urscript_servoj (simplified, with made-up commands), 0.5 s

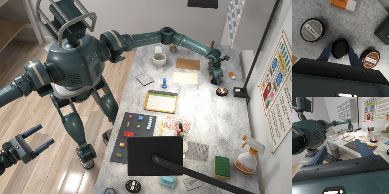R joints 69 85 -72 93 -2 91 -93, 365 -313 239, -13 99 0, 99 13 0, 90. L joints 81 77 -88 58 -100 73 51, 433 694 16, 10 24 -97, 93 -38 0, 52. Torso joints 270. Base. Camera 1089 -317 1086, -55 40 -73, 60 80 -2
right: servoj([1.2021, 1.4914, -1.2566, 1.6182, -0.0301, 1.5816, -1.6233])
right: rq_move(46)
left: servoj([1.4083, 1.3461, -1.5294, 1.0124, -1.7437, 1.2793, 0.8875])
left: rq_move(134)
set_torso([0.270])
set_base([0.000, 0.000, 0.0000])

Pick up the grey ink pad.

right: servoj([1.1949, 1.4402, -1.2408, 1.7296, -0.0472, 1.4224, -1.6067])
left: servoj([1.4914, 1.3926, -1.4748, 1.0989, -1.7682, 1.3942, 0.8883])
left: rq_move(157)
set_base([0.000, 0.000, -0.0001])
